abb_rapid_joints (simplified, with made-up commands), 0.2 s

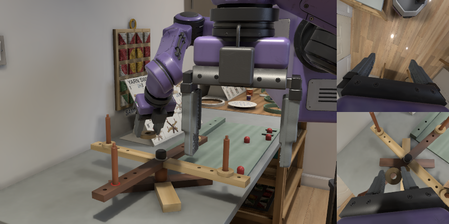R joints 94 5 73 95 -57 -131 16, 455 -25 211, 29 -50 -82, -86 -51 1, 45. L joints 115 120 92 127 25 158 -163, 261 500 354, 0 0 -100, -98 21 0, 94. Torso joints 826. Base. Camera 295 887 490, 11 -96 -24, -99 -11 0
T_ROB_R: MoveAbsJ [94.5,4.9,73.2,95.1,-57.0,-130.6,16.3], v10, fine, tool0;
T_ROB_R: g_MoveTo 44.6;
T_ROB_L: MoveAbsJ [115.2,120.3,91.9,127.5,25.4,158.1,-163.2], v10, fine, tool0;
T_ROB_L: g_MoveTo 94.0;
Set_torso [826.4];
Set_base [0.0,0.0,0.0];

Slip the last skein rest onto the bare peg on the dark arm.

T_ROB_R: MoveAbsJ [90.7,-3.8,79.5,80.2,-65.2,-131.0,0.6], v300, fine, tool0;
T_ROB_R: g_MoveTo 34.6;
T_ROB_L: MoveAbsJ [115.4,120.4,91.6,127.5,25.4,158.0,-163.1], v10, fine, tool0;
